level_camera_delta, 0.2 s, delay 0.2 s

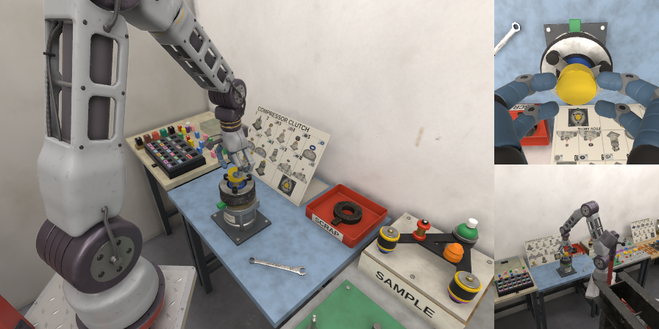R -65 483 677, 0 100 1, -60 -1 80, 41, tips 19 -28 131, 18 29 131, -18 29 131, -18 -29 131. Base. Camera 709, -3 56 83, 100 6 0

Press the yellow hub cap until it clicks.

R500502500500500500475t500513500i500489500m500489500r500513500 B500500500
